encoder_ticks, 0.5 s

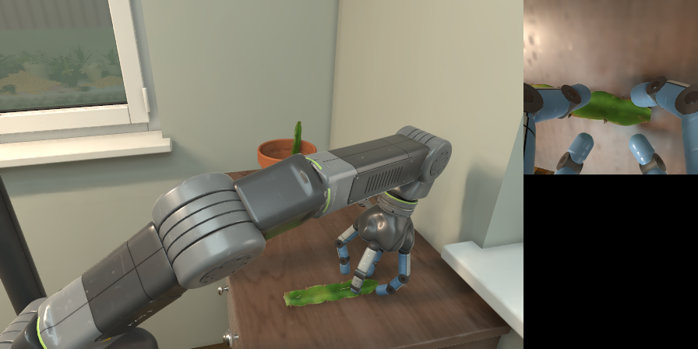R joints 19 46 52 63 152 -99 -109, 539 80 29, -27 0 -96, 67 -71 -19, 53, tips 0 -34 146, 34 0 146, 0 35 146, -34 0 146. Camera 266 -391 500, 16 88 -44, 98 -20 -2
2268,2576,2636,2763,3776,917,807,53,0,-34,146,34,0,146,0,35,146,-34,0,146

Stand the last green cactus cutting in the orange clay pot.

2282,2588,2662,2773,3758,922,818,48,0,-30,147,31,0,146,0,31,146,-30,0,147
